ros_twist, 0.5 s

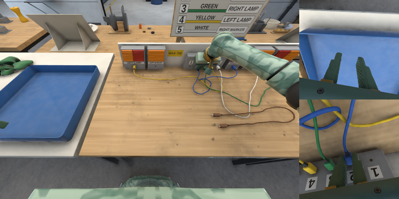R 713 -291 44, 48 -1 -88, 1 100 -1, 13. L 323 472 127, 15 -3 -99, 19 98 0, 30. Base. Head 0 53. Camera 191 0 427, 60 0 -80, 0 -100 0

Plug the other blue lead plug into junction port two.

right_twist: {linear: {x: 0.024, y: -0.001, z: 0.000}, angular: {x: 0.00, y: 0.00, z: 0.00}}
right_gripper: {position: 0.000}
left_twist: {linear: {x: 0.000, y: 0.000, z: 0.000}, angular: {x: 0.00, y: 0.00, z: 0.00}}
left_gripper: {position: 0.030}
cmd_vel: {linear: {x: 0.000, y: 0.000}, angular: {z: 0.000}}
head: {pan: 0.00, tilt: 0.00}
